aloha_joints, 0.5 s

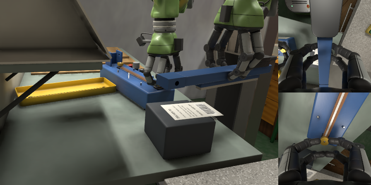R joints -42 50 8 39 146 117 -18, 519 220 73, -4 8 -100, -93 -37 1, 16, tips 18 -16 130, 18 16 131, -18 7 126, -18 -6 127. L joints 26 -7 81 40 117 152 0, 482 396 160, 0 0 -100, 1 100 0, 29, tips 19 22 146, 18 -23 146, -18 -23 146, -18 22 146. Torso joints 821. Base. Camera 926 731 292, -50 -79 -35, -85 52 5
[0.457, -0.117, 1.420, 0.694, 2.039, 2.648, 0.003, 0.23, 0.019, 0.022, 0.146, 0.018, -0.023, 0.146, -0.018, -0.023, 0.146, -0.018, 0.022, 0.146, -0.728, 0.865, 0.136, 0.681, 2.542, 2.035, -0.319, 0.12, 0.018, -0.016, 0.130, 0.018, 0.016, 0.131, -0.018, 0.007, 0.126, -0.018, -0.006, 0.127, 0.821, 0.000, 0.000, 0.000]

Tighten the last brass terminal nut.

[0.457, -0.116, 1.422, 0.692, 2.038, 2.650, 0.001, 0.11, 0.019, -0.011, 0.129, 0.017, 0.023, 0.118, -0.019, 0.023, 0.118, -0.019, -0.024, 0.118, -0.735, 0.871, 0.069, 0.770, 2.486, 1.987, 0.882, 0.01, 0.018, -0.009, 0.126, 0.018, 0.002, 0.123, -0.018, 0.003, 0.124, -0.018, -0.002, 0.125, 0.821, 0.000, 0.000, 0.000]
